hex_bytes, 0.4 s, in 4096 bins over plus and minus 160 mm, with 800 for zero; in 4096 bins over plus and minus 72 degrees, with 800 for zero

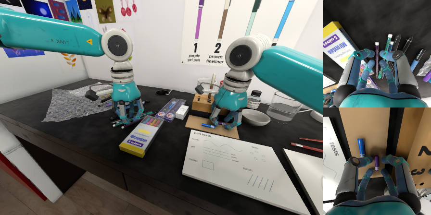R 200 233 315, 5 99 14, 92 -10 39, 31, tips 0 -22 124, 22 0 123, 0 22 123, -22 0 124. L -107 223 319, 0 100 -1, -100 0 6, 20, tips 0 17 123, 17 0 123, 0 -17 123, -17 0 123. Camera 253, 0 50 87, 100 0 0

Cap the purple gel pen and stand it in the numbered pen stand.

800800800800800800B698008057F18008008008008008008008008007FC7FA8D1800800800D5C800800800800800800800800800800800800
